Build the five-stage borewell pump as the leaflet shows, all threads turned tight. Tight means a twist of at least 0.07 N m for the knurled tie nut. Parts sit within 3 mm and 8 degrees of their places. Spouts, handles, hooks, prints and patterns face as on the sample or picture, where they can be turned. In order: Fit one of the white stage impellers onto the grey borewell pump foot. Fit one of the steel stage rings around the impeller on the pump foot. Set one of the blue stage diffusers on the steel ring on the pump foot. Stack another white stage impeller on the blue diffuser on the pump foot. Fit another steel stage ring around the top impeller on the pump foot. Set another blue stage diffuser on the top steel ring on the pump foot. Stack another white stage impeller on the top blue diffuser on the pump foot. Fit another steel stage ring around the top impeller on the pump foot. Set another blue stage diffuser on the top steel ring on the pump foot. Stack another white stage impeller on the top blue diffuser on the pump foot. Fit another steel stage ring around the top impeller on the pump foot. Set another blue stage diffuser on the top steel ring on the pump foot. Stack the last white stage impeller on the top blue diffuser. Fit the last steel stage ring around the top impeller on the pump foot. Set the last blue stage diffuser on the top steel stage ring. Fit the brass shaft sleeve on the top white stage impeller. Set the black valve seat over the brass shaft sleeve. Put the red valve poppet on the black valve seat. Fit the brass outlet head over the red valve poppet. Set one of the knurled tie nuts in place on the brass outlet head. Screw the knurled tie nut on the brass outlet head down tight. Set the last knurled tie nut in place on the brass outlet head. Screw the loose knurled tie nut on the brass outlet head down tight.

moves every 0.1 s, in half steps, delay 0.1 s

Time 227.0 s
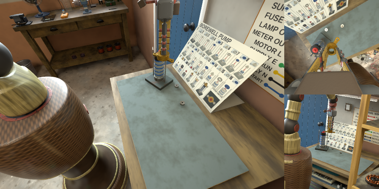C546 R516571389500600500486500401030e429450355

R489480589502514500500
R490490572502510500500
R491502548502506500500
R497510523502504500500
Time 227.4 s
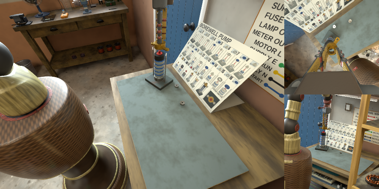C546 R514568406500600500477500403030e429451363

R499510506
hold
hold
hold
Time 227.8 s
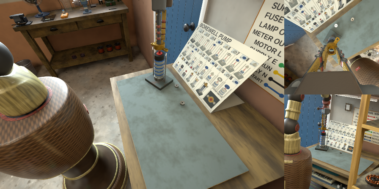C546 R514570409500600500475500403030e430452364

hold
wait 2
R499496494
hold
R499496496
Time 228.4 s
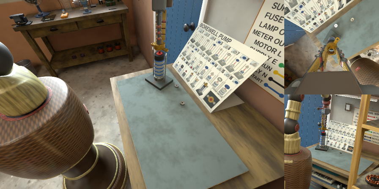C546 R514570408500600500476500403030e430452364

hold
hold
R498504498
R498514498
R498524498500502500500
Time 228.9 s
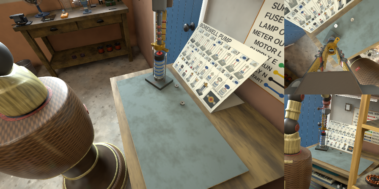C546 R514571408500600500476500403030e431452364

R498526498
R498522498
R500514498
R500504498
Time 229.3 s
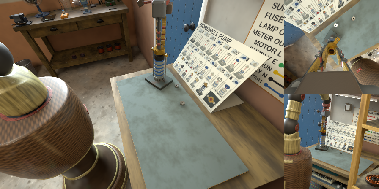C546 R514577408500600500475500403030e433454365

Re516502510
R498496498
hold
R498498498500500500513
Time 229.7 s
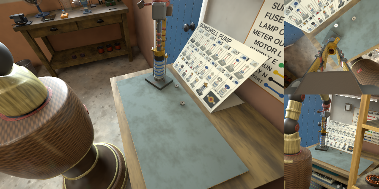C546 R514578408500600500475500403030e433454366

hold
hold
hold
hold
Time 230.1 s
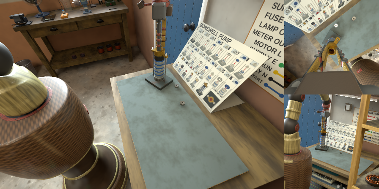C546 R514578408500600500475500403031e434454366

hold
hold
hold
R498484498
R497470496
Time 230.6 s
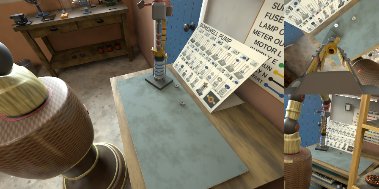C546 R514578408500600500475500403043e434454366

R503454490
R507450479
R519460461
R528484441500502500500
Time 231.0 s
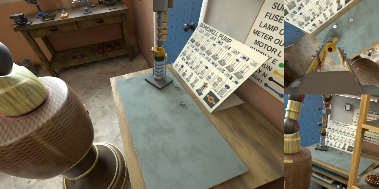C546 R516569405500600500475500403043e431452364

R537514424
R542536415500502500500
R542552415498502500500
R539558420498504498500
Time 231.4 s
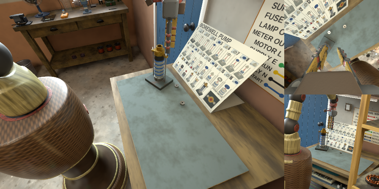C546 R524574390500600501473501404043e435453359

R536564426
R532568431500502498500
R531576435500502500500
R530582441500504498500
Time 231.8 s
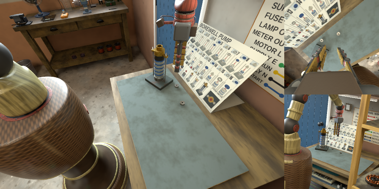C546 R532588374499600500472500404043e445459354

R527586448
R522588454498502498500
R515586463
R510582474500502498500
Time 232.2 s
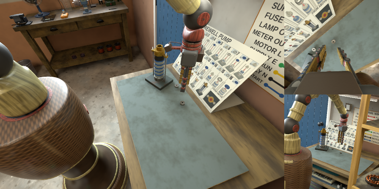C546 R537607363499600500470500405043e455469350

R504568487
R499554496
R498536500
R498522500
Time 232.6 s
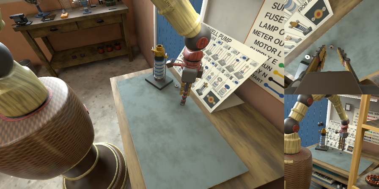C546 R539622361499600500469500405043e463478349

R498508500
hold
hold
hold
hold
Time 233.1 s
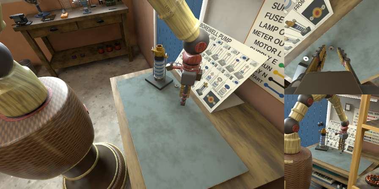C546 R539624361500600500469500405043e464480350

R496496503
hold
R496496503
hold
hold
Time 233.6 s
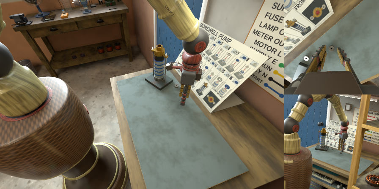C546 R539624361500600500469500405043e464480350

hold
R498510500500500500494
R498522500
R498528500
R498520502
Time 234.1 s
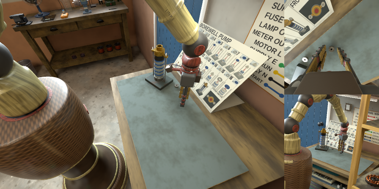C546 R539627361500600500469500405043e465482350

R496512501
hold
hold
hold
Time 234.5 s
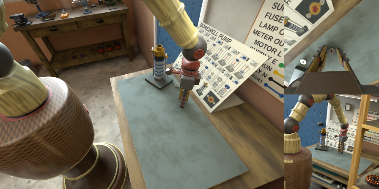C546 R539630361500600500469500405037e466484350

hold
hold
R498496500500500500480
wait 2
R496496501
hold
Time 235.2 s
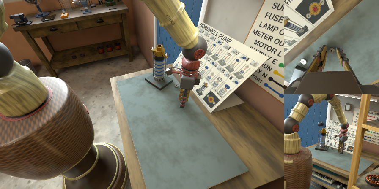C546 R539630361500600500469500405037e466484350

hold
hold
hold
hold
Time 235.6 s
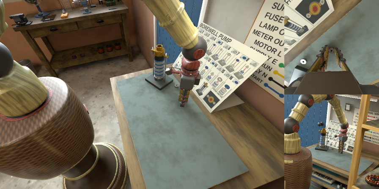C546 R539630361500600500469500405023e466484350

hold
R498490500
R498478500
R496456503
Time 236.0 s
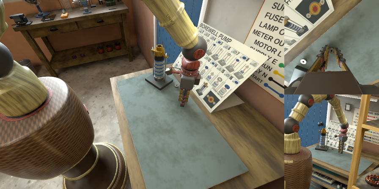C546 R539630361500600500469500405022e466484350

R493432507
R488412516
R481402525
R475400536
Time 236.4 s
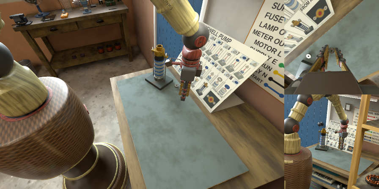C546 R538620362500600500469500405022e461476350

R472402544
R467406553
R464410558
R463414562
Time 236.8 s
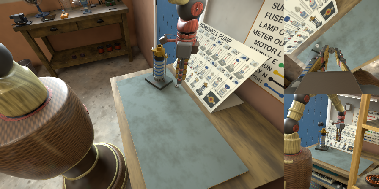C546 R533600370500600500469500405022e450464353

R461418564
R458424569
R456428571
R452432576
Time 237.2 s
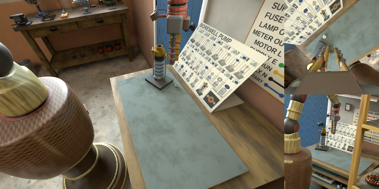C546 R526583383500600500469500405022e439455357

R451438580
R451448582
R449462582
R453482578
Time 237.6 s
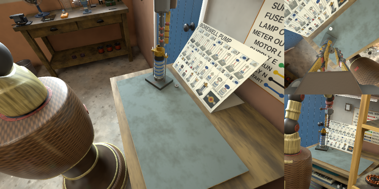C546 R515568401500600500469500405022e430450361

R459506567
R470528547
R484542527
R494540511
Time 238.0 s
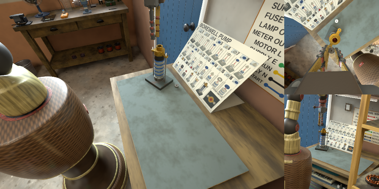C546 R507569416500600499469499405022e427450367

R498530500
R497516496
hold
R498498498
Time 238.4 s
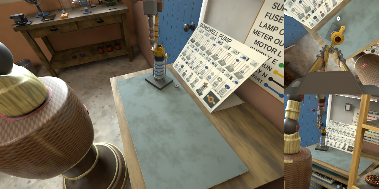C546 R506576417500600500469500405022e429453369

hold
R500498498
hold
hold
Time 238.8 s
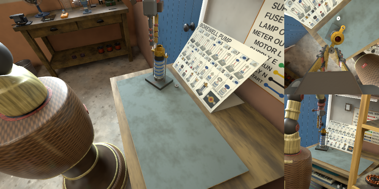C546 R506576417500600500469500405022e429453369

R501496494
hold
hold
hold
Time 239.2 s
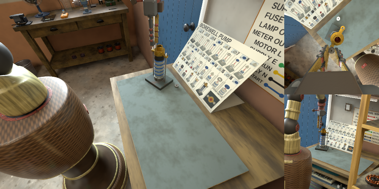C546 R507576417500600500469500405022e429453369

R500506498
R500516498
R500522498
R500516498500502500500
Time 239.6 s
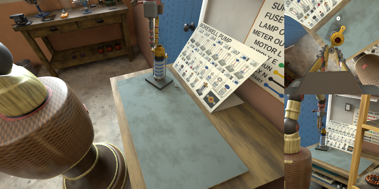C546 R507579417500600500469500405022e430453369

R499510496500514498500
R499502496500528498500
R499498496500536500500
R499494496500538500500
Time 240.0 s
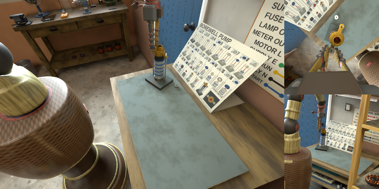C546 R506581417500600500457500410022e431454370

R499494496500538500500
R499494496500534500500
R499494496500522500500
hold
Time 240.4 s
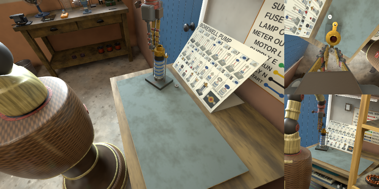C546 R506581417500600500435500424022e431454370

hold
R501494496500500500540
R501494496500500500540
R501494496500500500540
R499494496500500500540
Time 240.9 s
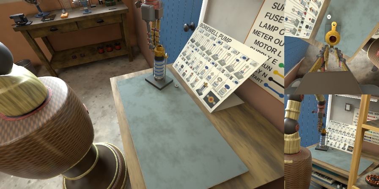C546 R506581417500600500434500425022e431454370

R500496498500500500540
R498498498500500500540
R500498498500498500540
hold
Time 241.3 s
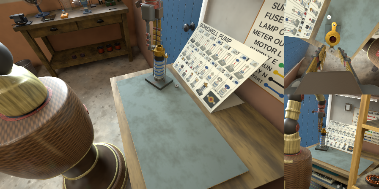C546 R507581417500600500434500425045e431454370

hold
hold
hold
hold
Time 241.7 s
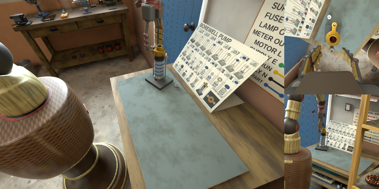C546 R507581417500600500434500425076e431454370

R496496499500498500500
R489496496500486500500
R479496493500472500500
R472496488500466500500
R471496484500464500500
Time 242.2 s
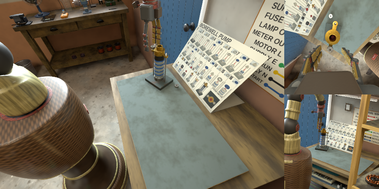C546 R505581416500600500442500418076e429454369

R477496481500464500500
R483498482500466500500
R492498489500478500500
hold
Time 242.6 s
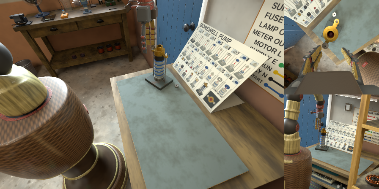C546 R500581413500600500467500405076e426451367

R500496498
hold
hold
hold
hold
